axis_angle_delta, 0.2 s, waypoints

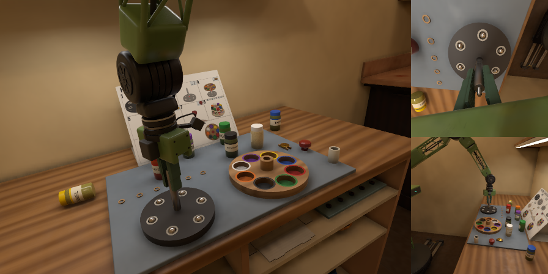R 913 190 92, 0 0 -100, -93 -36 0, 17. Base. Camera 512 274 372, 85 -37 -39, -44 -89 -11

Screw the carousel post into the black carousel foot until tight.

position: 0.0 0.1 0.0; rotation: 0.01 0.00 -1.00 37.9; gripper: 0.0
base: 0.0 0.1 0.0
